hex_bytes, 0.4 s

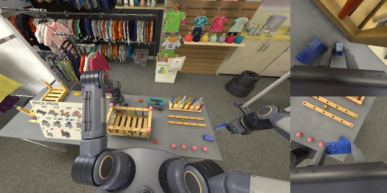R 432 533 213, -9 97 24, 92 -1 40, 63. L -233 747 458, -2 93 -37, -83 -23 -52, 33. Base. Camera 769, 0 78 63, 100 0 0

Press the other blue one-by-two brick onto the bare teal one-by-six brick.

8008008008008008008A07F58007FC800800800F08800800800
